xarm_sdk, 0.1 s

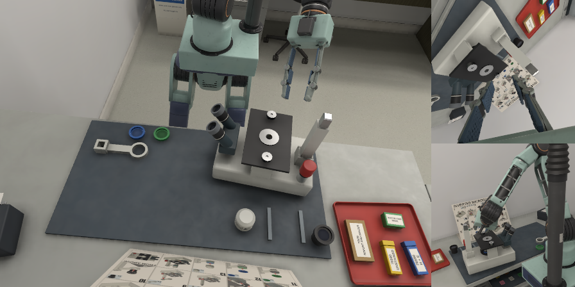R 339 246 269, 79 -9 -60, 38 84 37, 46. Base. Camera 862 56 767, -56 -1 -83, -9 99 5
arm.set_servo_cartesian([339.1, 246.0, 269.4, 148.1, 44.9, 131.9])
arm.set_gripper_position(281)
base.move(0.0, 0.0, 0.0)

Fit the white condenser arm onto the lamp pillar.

arm.set_servo_cartesian([341.5, 204.0, 283.4, 141.6, 33.8, 117.2])
